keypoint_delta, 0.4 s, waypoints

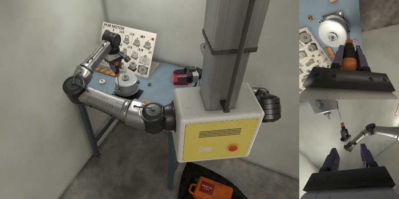R 123 913 1132, -99 0 -10, 10 0 -99, 56. L -220 854 1149, 0 100 0, -77 0 -64, 29. Base. Camera 1922, -3 69 72, 100 4 0

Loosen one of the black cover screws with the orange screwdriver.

R500500500500501500500500500 L501503503541500488459500511 B500500500
